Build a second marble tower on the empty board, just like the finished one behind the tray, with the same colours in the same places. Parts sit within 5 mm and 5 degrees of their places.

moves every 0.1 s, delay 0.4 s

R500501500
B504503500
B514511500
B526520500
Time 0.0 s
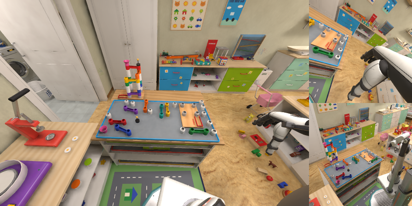C543 R634623316500600500532500595136t521485675i530648677m506649678r482650673l460647646e540537237

B536528500
B540531500
B537529500
B529522500
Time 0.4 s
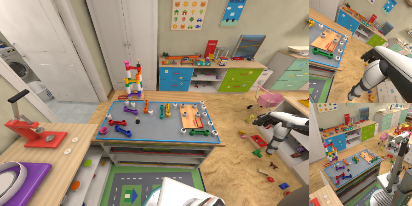C543 R634623317499600501532500595136t521484675i530648677m506649678r482650673l460647646e540538236

B518514500
hold
hold
hold
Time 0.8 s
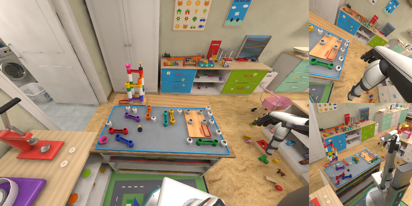C543 R634623316500600500532500595136t521484675i530648677m506649678r482650673l460647646e541537234

hold
hold
hold
hold
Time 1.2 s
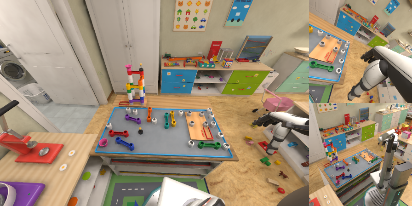C543 R634623316500600500532500595136t521484675i530648677m506649678r482650673l460647646e539537237

hold
Ri501500500r500493501l500499500
Ri502500500m501500500r500461498l502479508
Ri503500500m503500500r502416467l507436502
Rr503418431l510412468
Ri502500500r502453431l507433435
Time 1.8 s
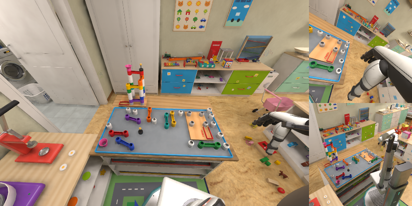C543 R634623316500600500532500595136t521484675i530648677m506649678r482650673l460647646e540537237

Rm501500500r501489455l503473440
Rr501500485l500500468
Rr501500493l501500494
R499504501t500504501i500493501m500496500l501500496
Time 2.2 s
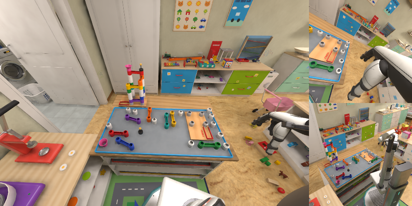C543 R634623316500600500532500595136t521484675i533648677m508649678r484567641l467582647e540537237

R497511503500498500500t500510501i500487501m500490500
R496519505500497500500t500511501i500486500m500488500
R496523507500496500500t500513500i500489500m500488500
R495523507500496500500t500512500i500489500m500488500
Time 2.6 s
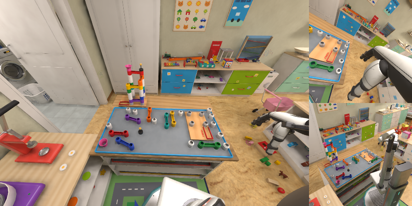C543 R634623316500600500532500595136t521484675i534648677m509649678r486557596l469555587e540537237

R494524507500496500500t500513500i500487500m500488500
R494523507501496499500t500513500i500488500m500488500
R494523507501496500500t500512500i500488500m500488500
R495523507501496500500t500511500i500488500m500488500
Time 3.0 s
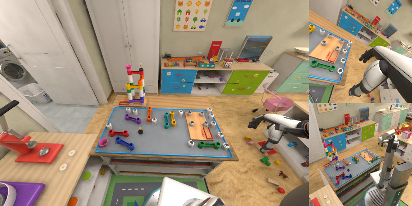C543 R633630318499600500529500596117t522497677i534632678m509637678r486557594l470555584e542537238

R495524507501497500500t500510500i500488500m500488500
R495524507500497499500t500510500i500489500m500488500
R494523507500496499500t500509500i500495500m500489500
R494523507501496500500t500508500i500497500m500495500
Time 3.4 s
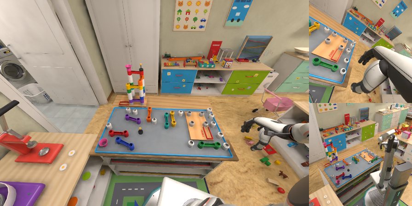C543 R630640322500600500522500597085t522513677i534617678m509622678r486557594l470555584e546537240

R495523507501496500500t500502500i500499500m500496500
R495523507501496500500t500503500
R494524507500496500500t500501500i500498500
R494524507500496500500t499500500i500499500
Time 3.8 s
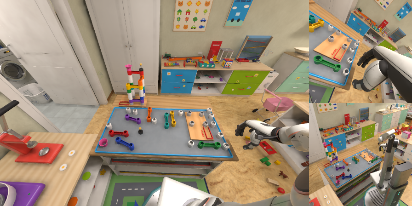C543 R628650325500600499517500599059t522525677i534604678m509606678r486557594l470555584e551537243

R494523507501496500500t500502500i500499500m500499500
R495522506501497500500t500501500i500501500m501500500
R495520506501497500500m500501500
R496515505m500501500
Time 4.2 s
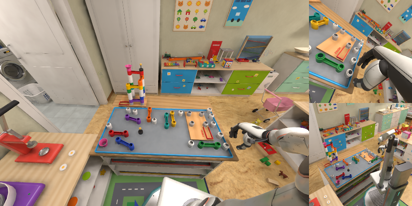C543 R626660328500600500511500599052t522529677i534603678m509603678r486557594l470555584e558538248

R498508502500499499500
hold
hold
R500500499
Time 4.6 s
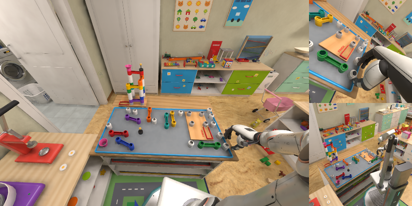C543 R623670331499600500505500600051t521530677i534602678m509602678r486557594l470555584e564540252

hold
hold
R500501499
hold
hold
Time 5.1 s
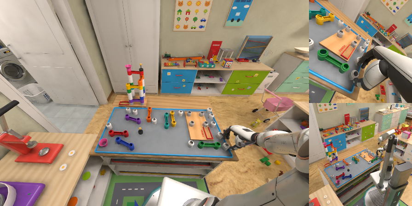C543 R623672332500600500504500600052t521530677i534603678m509603678r486557594l470555584e565540253

R499508499
R498515499500500501500
R499519499
R500520499t500503500i500497500m500497500
R499518500t500508500i500491500m500491500
R499514500t500512500i500488500m500488500
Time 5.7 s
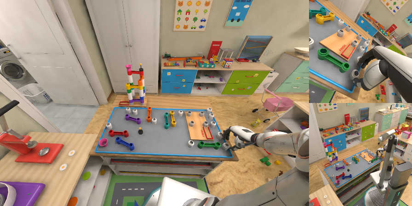C543 R623674331500600500504500600052t521530677i534603678m509603678r486557594l470555584e565540254

R499509500t500503500i500497500m500498500
R499505499t500504499i500498499m500498499r500500499l501501499
Rt501508498i499497499m500497499r500500496l501501497
Rt501513497i499493498m500493498r500500496l501501496
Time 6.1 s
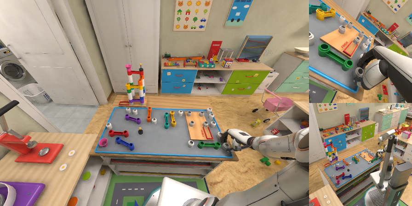C543 R623681331499600500504500600041t521535677i534597678m509598678r486557594l470555584e570542257

Rt501509498i499495499m500495499r500500496
Ri500494499r500500496l501501496
Rr500500496
Rr500501496l501501497
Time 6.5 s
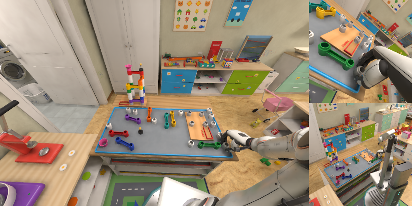C543 R622683331499600500504500600031t522541676i533594678m509593677r486557591l470556582e572543258

R500500500r500501496l500501497
R500493500
R499485500t500509498i499494499m500496499r500501496l500501497
R495476504501499500500
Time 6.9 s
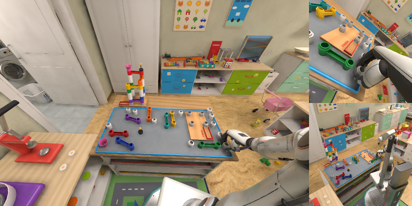C543 R622683331499600500504500600030t522541676i534593678m509592677r486557587l470557578e572543258

R490472509500498500500t500510498r499501497l500501497
R481473518500496500500t501511498i499493498m499495498r499502498
R473478526500494500500
R469484531500493500500r500502499
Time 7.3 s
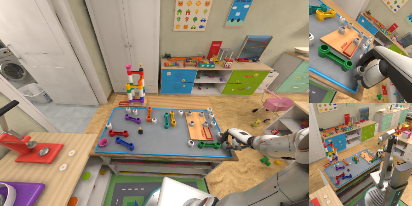C543 R622678332499600500504500600030t522541676i534593678m509592677r486559582l470558575e569542257

R467489532500493500500
R466494532500493500500
R465496534501493501500
R466499533501493501500
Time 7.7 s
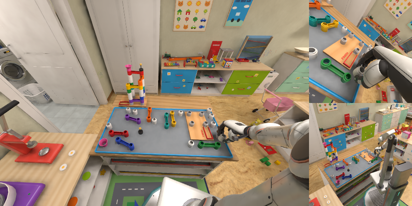C543 R613667341500600500497500600029t521541676i534592678m508591677r486560580l469559572e561539253

R466499534501492501500
R466499533501492501500
R466499532501493501500
R471499528502494501500
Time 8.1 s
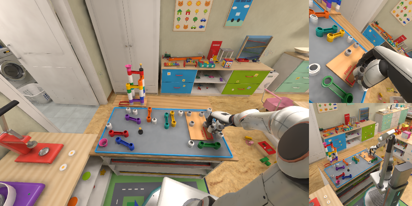C543 R598664356500600499486501599029t521541676i534592678m508591677r486561580l469559572e559539256

R476499523502495501500
R482500517501496501500
R487500512501497500500
R493500506
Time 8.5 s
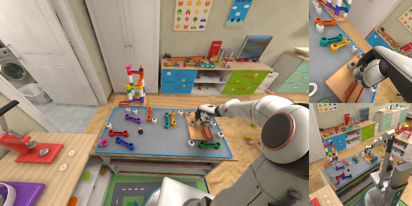C543 R583663370500600499475501597029t521541676i534592678m508591677r486561580l469559572e559541263

hold
hold
hold
hold
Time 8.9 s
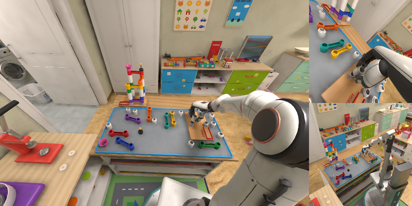C543 R576663377501600500470501595029t521541676i534592678m508591677r486561580l469559572e558542268

R500505498500500501500
R500509497
R500513498
R500514499
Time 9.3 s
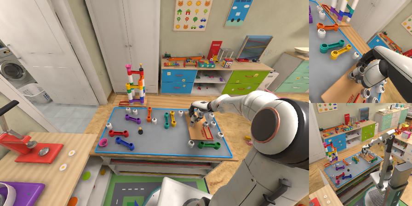C543 R576663377500600500470500595029t521541676i534592678m508591677r486561580l469559572e558542268

R500511499
R500507499
R500505499
R500505499
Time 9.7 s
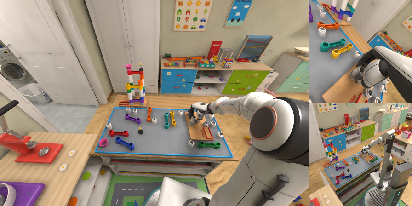C543 R576667377499600500470500595029t521541676i534592678m508591677r486561580l469559572e559543269

R500505499m501496499
R501505499
R500504499
R500503499
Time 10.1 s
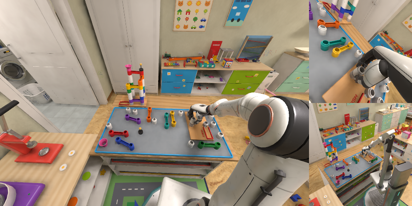C543 R575670377499600500470500595029t521541676i534592678m508591677r486561580l469559572e560544271

hold
hold
R500501499t501508498i499495499m500497499
Rt500503500i500498500m500499500
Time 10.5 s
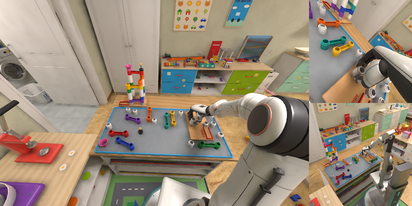C543 R576672377500600500470500595029t521541676i534592678m509591677r486561580l469559572e560544272

R500501499t500499500i500501500m500501500
Rt500499500i500501500
Rt500498500i500502500m500502500
Rt500498500i500503500m500503500
R500499499t500494500i500506500m500507500r500499502l500499502
R500496499t500493500i500507500m500508500r500498506
R500491499r500498505l501497507
R499486500t500499500i499501500m500501500r500498509l501498505
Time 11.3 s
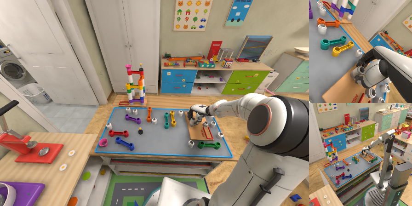C543 R576672377500600500470500595033t521539677i534594678m509593678r486561580l469559572e560544272

R496477507500499500500t500498500i499502500m499502500l501497505
R492472515500497500500r500499507l501498504
R485481527500495500500i500502500r500500503
R479494538500494500500r500500503l501500503
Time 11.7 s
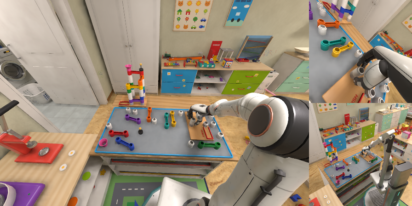C543 R575670377499600500470500595047t521532677i534601678m509601678r486559584l469557575e560544271

R476510542500493500500
R478520540501494500500l500501502
R481523534501495500500
R484520528501495500500l500501501
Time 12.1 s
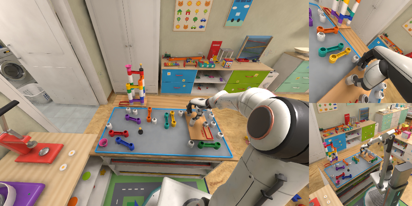C543 R572660384500600500466500594051t521531677i533602678m509603678r486557592l470554582e558544272

R488516521
R493512514502498501500
R496506507
hold
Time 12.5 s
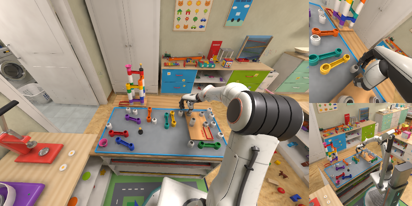C543 R562666401500600499457501590051t521530677i534603678m509603678r486557594l470555584e559552287

hold
hold
hold
hold
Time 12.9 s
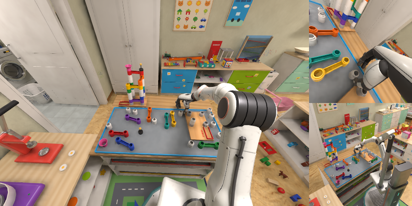C543 R558671408500600499453501588051t521530677i534603678m509603678r486557594l470555584e559557294

R501500499
hold
R501500499
hold
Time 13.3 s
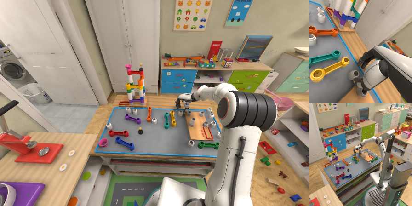C543 R558671408500600500454500589051t521530677i534603678m509603678r486557594l470555584e559557294

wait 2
R500507498
R499514498
R499519498
R500520498t500503500i500497500m500498500
R500518498t500508500i500491500m500492500
R501513499t500512500i500488500m500488500
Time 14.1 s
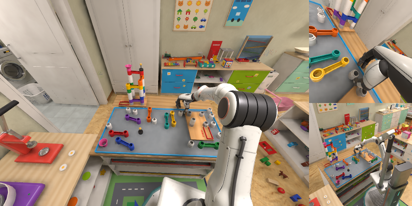C543 R558672408500600500454500589051t521530677i534603678m509603678r486557594l470555584e559557294

R501508499t500502500i500497500m500497500
R500504499t501504499i500498499m500499499r500500499l500500499
Rt501507498i499497499m500499499r500500496l501501497
Rt501514497i499493498m500494498l501501496
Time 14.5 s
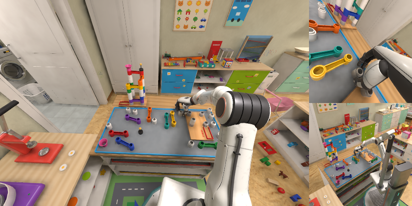C543 R558680408500600500454500589045t521533677i534599678m509601678r486557594l470555584e560560297

Rt501511498r500500496l501501496
Ri499493498r500500496l501501497
Rr500500496l501501497
Rr500500496l500501497
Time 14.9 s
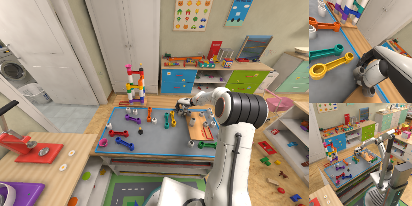C543 R558682408500600500454500589033t521540676i534594678m509595677r486557593l470556583e560560298

R501499499t501510498r499501496l500501497
R501493499
R501485499r500501496l500501497
R505476498500501500500
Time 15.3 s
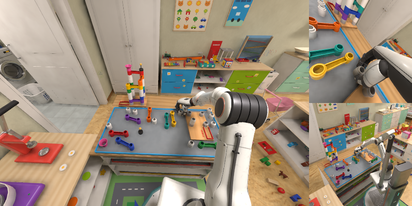C543 R558682408500600500454500589030t521542676i533593678m509593677r486557587l470557578e560560298

R511471496500503500500r500501497l500501497
R521469494500506500500
R528472492500508500500r499502498
R531476493500508500500
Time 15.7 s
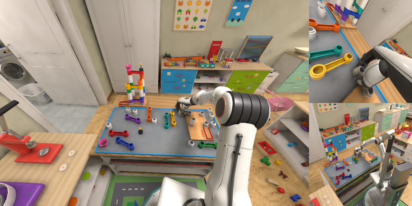C543 R558679408500600500454500589030t521542676i533593678m509593677r486558583l469558575e560559297

R528483494499507500500
R521493495499505500500
R513501496500503500500
R506503497500502499500
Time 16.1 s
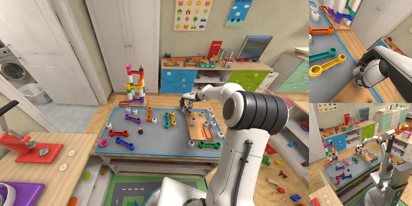C543 R567666406500600501461499592030t521542676i533593678m509593677r486559580l469559572e561554290

hold
R500500499
hold
R500501499
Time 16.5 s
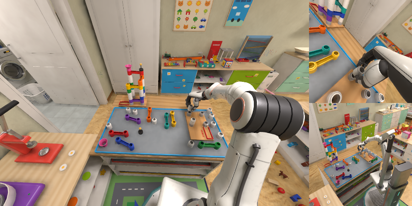C543 R576662404499600500469499595030t521542676i533593678m509593677r486560580l469559572e563552287

R500505499
R500509499
R501513499
R500515499
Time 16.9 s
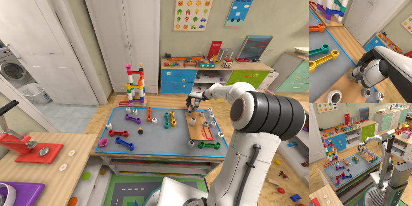C543 R577662404500600500470500595030t521542676i533593678m509593677r486560580l469559572e563552287

R500511499
R500507499
R500505498
R500505498
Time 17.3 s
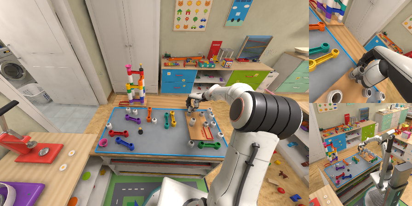C543 R577666404500600500469500595030t521542676i533593678m509593677r486560580l469559572e563553288

R500505499
R500505499
R500504499
hold
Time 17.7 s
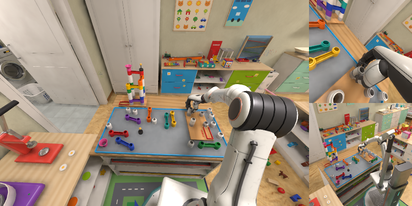C543 R577669404500600500470500595030t521542676i533593678m509593677r486560580l469559572e564554289

R500502499
hold
hold
R500501499t500505499i500497500m500498500
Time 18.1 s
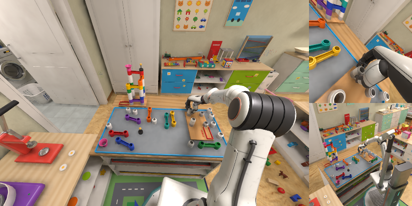C543 R577671404500600500470500595030t521542676i533593677m509593677r486560580l469559572e564555290

Rt500501500i500500501m500499500
Rt500499500i500501500m500501500
R500501499t500498500i500502500m500502500
Rt500498500i500502499m500503500
R501500499t500497500i500503500m500503500
R501498499t500493500i500506500m500506500r500500504l501498504
R500496499t500493500r500498505l500498504
R500492499m500504501r500496506l501497508
R497487499r500498508l500499505
R486484498500502500500m500501501l501500505
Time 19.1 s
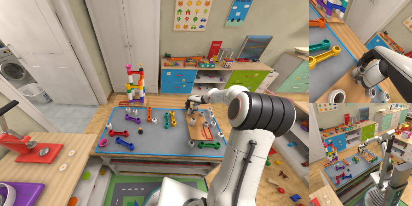C543 R577671404500600500470500595037t521538676i534597678m509596677r486560580l469559572e564555290

R472486496500505500500r500501505l500500502
R459492495500507500500r500500503l501500502
R450499494500508500500t501503500i500498500m500497500r500500503l501499503
R446503494500508500500t501505500i500495500m500495500l501499503
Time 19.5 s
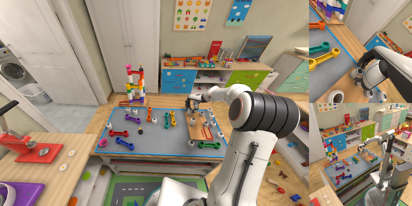C543 R575667404500600500470500595048t521532676i534601678m509601678r486557589l469556580e563554289

R447503494500508500500m500495500
R454503494500507500500t500499500i500500501m500499500
R459503495500506500500t500504500i500499500m500498499r500500499l500500499
R463502496500506501500t500501500i500498500m500499500r500499500l501500500
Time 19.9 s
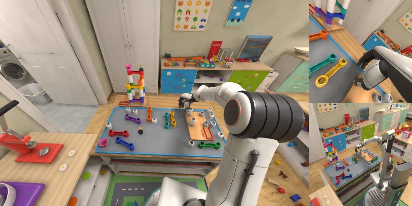C543 R557664402500600500481500598046t521533676i534600678m509600678r486557593l470556583e555549283

R464503495500506501500t500503499i500497499m500498499r500500499
R464503495500506500500t500499500i500499500m501500500r500500501l500500501
R463503495500507500500
R462503495500507500500t500499501m500501501
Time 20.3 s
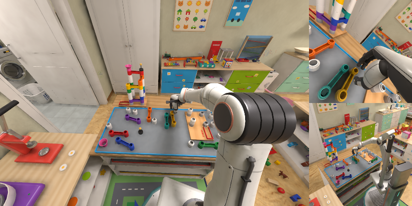C543 R537665400501600500491500600039t522537676i534597678m509596678r486557594l470555584e547547280

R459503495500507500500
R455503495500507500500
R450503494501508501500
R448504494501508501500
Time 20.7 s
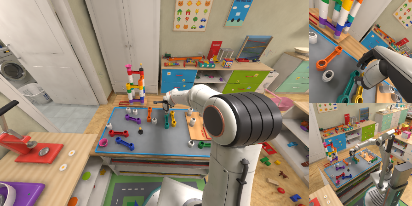C543 R521666398500600500501500600038t522537676i534596678m509596677r486557594l469555585e541547280

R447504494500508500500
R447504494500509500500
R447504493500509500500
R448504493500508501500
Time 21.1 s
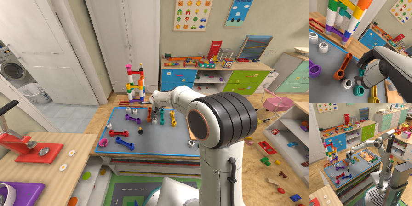C543 R500668396500600500512500599038t522537677i534596678m509596678r486557594l469555585e533548281

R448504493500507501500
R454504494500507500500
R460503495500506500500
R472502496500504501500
